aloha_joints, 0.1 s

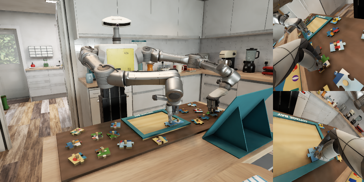R joints 74 17 -62 60 111 -86 -85, 630 61 49, -4 5 -100, -74 67 6, 0, tips 17 39 135, 17 63 136, 7 47 73, -11 44 65. L joints 57 62 -57 75 119 -77 -82, 649 369 45, 0 0 -100, 14 99 0, 1, tips 16 -37 134, 17 -61 136, 7 -48 76, -11 -44 68. Torso joints 768. Base. Camera 1256 -472 412, -86 45 -24, 47 88 -3
[1.003, 1.085, -1.002, 1.305, 2.070, -1.348, -1.423, 0.01, 0.016, -0.037, 0.134, 0.017, -0.061, 0.136, 0.007, -0.048, 0.076, -0.011, -0.044, 0.068, 1.292, 0.291, -1.075, 1.043, 1.944, -1.508, -1.479, 0.00, 0.017, 0.039, 0.135, 0.017, 0.063, 0.136, 0.007, 0.047, 0.073, -0.011, 0.044, 0.065, 0.768, 0.000, 0.000, 0.000]

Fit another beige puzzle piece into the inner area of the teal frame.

[1.012, 1.094, -0.995, 1.314, 2.074, -1.359, -1.411, 0.00, 0.017, -0.045, 0.132, 0.018, -0.053, 0.135, 0.007, -0.048, 0.074, -0.011, -0.044, 0.065, 1.292, 0.291, -1.075, 1.043, 1.945, -1.508, -1.479, 0.01, 0.018, 0.045, 0.133, 0.018, 0.058, 0.134, 0.007, 0.047, 0.073, -0.010, 0.044, 0.065, 0.768, 0.000, 0.000, 0.000]
